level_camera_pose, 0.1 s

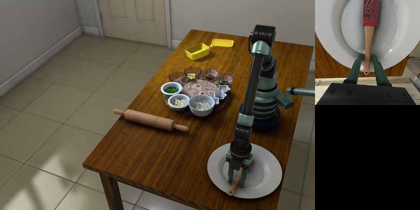R 207 986 759, -3 100 -7, 84 -1 -54, 32. Camera 1017, -5 63 78, 100 8 0
R552747440497600493584499446032

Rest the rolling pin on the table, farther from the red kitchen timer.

R552744440497600493584499446032
